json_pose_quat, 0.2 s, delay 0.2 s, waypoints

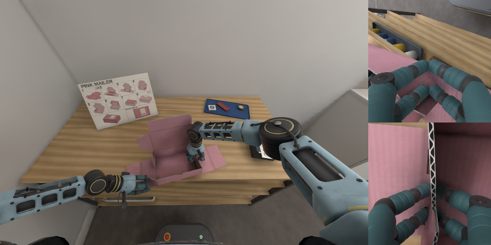R 463 -60 816, -10 -2 -99, -33 94 1, 0, tips 19 -3 128, 19 9 128, -19 6 127, -19 -7 128. L 311 179 841, 16 -59 -79, -21 76 -62, 0, tips 19 5 131, 19 -8 130, -19 -7 130, -19 6 131. Base. Head 0 48. Camera 127 2 1488, 67 0 -74, 0 -100 0
{"right": {"position": [0.463, -0.060, 0.816], "rotation": [0.052, 0.167, -0.985, 0.003], "gripper": 0.000, "thumb": [0.019, -0.003, 0.128], "index": [0.019, 0.009, 0.128], "middle": [-0.019, 0.006, 0.127], "ring": [-0.019, -0.007, 0.128]}, "left": {"position": [0.311, 0.179, 0.841], "rotation": [0.044, -0.127, 0.937, -0.322], "gripper": 0.000, "thumb": [0.019, 0.005, 0.131], "index": [0.019, -0.008, 0.130], "middle": [-0.019, -0.007, 0.130], "ring": [-0.019, 0.006, 0.131]}, "base": [0.000, 0.000, 0.000], "head": [0.000, 0.837]}

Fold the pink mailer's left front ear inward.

{"right": {"position": [0.462, -0.061, 0.809], "rotation": [0.069, 0.164, -0.984, 0.007], "thumb": [0.019, 0.015, 0.115], "index": [0.019, -0.021, 0.107], "middle": [-0.019, -0.024, 0.105], "ring": [-0.019, 0.024, 0.105]}, "left": {"position": [0.385, 0.134, 0.840], "rotation": [0.040, -0.127, 0.938, -0.320], "thumb": [0.019, 0.003, 0.130], "index": [0.019, -0.004, 0.129], "middle": [-0.019, -0.004, 0.129], "ring": [-0.019, 0.003, 0.129]}}
